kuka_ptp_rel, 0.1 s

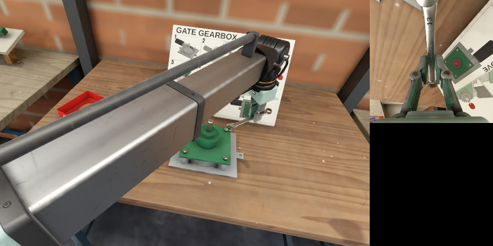R joints 2 90 197 197 -2 -78 -154, 951 -33 84, 21 -4 -98, 45 89 5, 12. Torso joints 682. Base. Camera 384 -172 512, 59 44 -68, 64 -76 6

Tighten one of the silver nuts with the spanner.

GRIP(0.0)
